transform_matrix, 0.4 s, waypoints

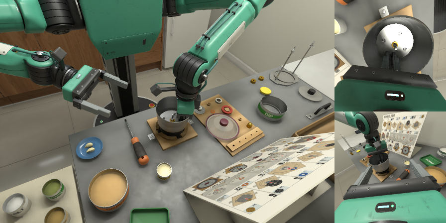R 509 -167 183, 63 73 -26, 76 -65 0, 110. L 581 25 62, 0 0 -100, -86 52 0, 8. Base. Camera 906 -231 550, -58 35 -74, 46 89 6
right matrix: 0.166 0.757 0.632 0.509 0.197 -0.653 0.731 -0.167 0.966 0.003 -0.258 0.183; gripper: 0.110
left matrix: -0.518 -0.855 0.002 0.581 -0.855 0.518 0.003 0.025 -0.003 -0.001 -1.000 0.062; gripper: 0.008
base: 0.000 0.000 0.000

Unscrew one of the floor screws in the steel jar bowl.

right matrix: 0.166 0.757 0.632 0.510 0.198 -0.653 0.731 -0.167 0.966 0.004 -0.258 0.182
left matrix: -0.469 -0.883 0.003 0.581 -0.883 0.469 -0.004 0.024 0.002 -0.005 -1.000 0.062; gripper: 0.018
